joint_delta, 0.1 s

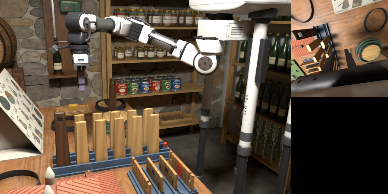R joints 41 111 -88 87 -71 95 49, 785 32 263, 0 -4 -100, -3 -100 4, 32. Torso joints 665. Base. Camera 893 978 502, -34 -90 -29, -94 35 2

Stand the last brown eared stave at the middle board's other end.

R387490475384493506495500 B500500500
